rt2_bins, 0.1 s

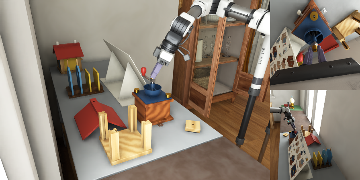R 755 -201 967, 37 -22 -90, 50 86 0, 17. Base. Camera 1183 533 1288, -38 -82 -42, -91 42 0

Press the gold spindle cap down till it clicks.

0 128 128 127 128 128 128 255 128 128 128
